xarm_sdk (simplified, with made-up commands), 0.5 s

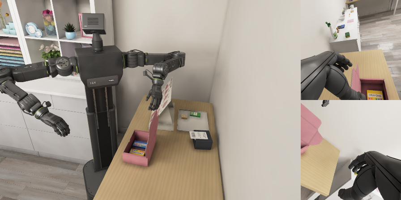R 462 -269 336, 24 24 -94, 66 67 34, 50, tips 13 8 104, 18 70 105, 4 71 105, -10 71 102, -23 72 91. L 433 186 387, -20 -36 -91, -98 15 16, 67, tips 13 1 104, 18 -79 105, 3 -79 105, -10 -79 102, -23 -80 90. Base. Camera 1341 -203 979, -79 35 -50, 39 92 3
right.set_servo_cartesian([461.8, -268.9, 336.2, 160.4, 0.1, 135.2])
right.set_gripper_position(522)
right.move_thumb(12.9, 8.3, 104.0)
right.move_index(17.6, 70.3, 105.1)
right.move_middle(3.8, 70.5, 105.0)
right.move_ring(-10.3, 71.2, 102.0)
right.move_little(-23.3, 72.4, 91.4)
left.set_servo_cartesian([432.5, 186.4, 386.8, 170.2, -22.4, -95.1])
left.set_gripper_position(707)
left.move_thumb(12.7, 0.6, 104.3)
left.move_index(18.0, -79.0, 105.4)
left.move_middle(3.2, -79.1, 105.2)
left.move_ring(-10.4, -78.8, 102.2)
left.move_little(-22.7, -80.4, 89.6)
base.move(0.0, 0.0, 0.0)

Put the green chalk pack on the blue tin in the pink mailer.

right.set_servo_cartesian([461.5, -268.2, 336.5, 160.5, 0.1, 135.2])
right.set_gripper_position(521)
right.move_thumb(12.9, 8.4, 104.0)
right.move_index(17.6, 70.5, 105.1)
right.move_ring(-10.2, 71.3, 102.0)
left.set_servo_cartesian([438.0, 354.1, 358.9, 164.6, -22.2, -55.5])
left.move_thumb(12.8, 1.2, 104.4)
left.move_index(18.0, -79.2, 105.4)
left.move_middle(3.2, -79.3, 105.3)
left.move_ring(-10.4, -78.6, 102.2)
left.move_little(-22.8, -80.6, 89.7)
base.move(0.1, 0.0, 0.0)
